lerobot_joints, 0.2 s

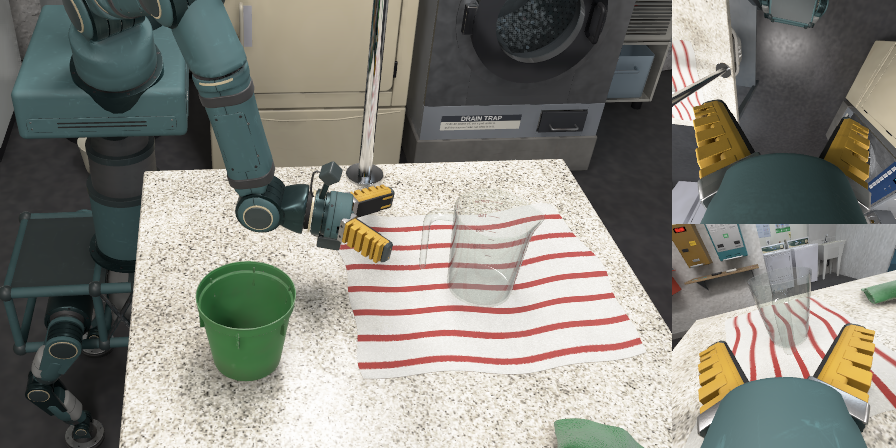R joints 60 42 1 112 131 71 0, 487 -569 108, 97 -21 -9, -21 -98 -1, 87. L joints -46 14 -4 95 -14 85 45, 393 -18 460, 0 0 -100, 0 100 0, 87. Torso joints 179. Camera 239 -1486 848, 14 77 -62, 99 -13 6
{"right_j1.pos": 59.6, "right_j2.pos": 41.8, "right_j3.pos": 1.4, "right_j4.pos": 112.0, "right_j5.pos": 130.9, "right_j6.pos": 70.5, "right_j7.pos": -0.4, "right_grip.pos": 100, "left_j1.pos": -46.1, "left_j2.pos": 14.1, "left_j3.pos": -3.9, "left_j4.pos": 94.8, "left_j5.pos": -13.8, "left_j6.pos": 85.1, "left_j7.pos": 45.1, "left_grip.pos": 100, "t1.pos": 178.8}

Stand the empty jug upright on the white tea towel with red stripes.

{"right_j1.pos": 60.6, "right_j2.pos": 35.1, "right_j3.pos": 0.8, "right_j4.pos": 117.7, "right_j5.pos": 129.2, "right_j6.pos": 70.8, "right_j7.pos": 1.2, "right_grip.pos": 100, "left_j1.pos": -46.1, "left_j2.pos": 14.0, "left_j3.pos": -3.9, "left_j4.pos": 94.9, "left_j5.pos": -13.8, "left_j6.pos": 85.0, "left_j7.pos": 45.1, "left_grip.pos": 100, "t1.pos": 178.8}
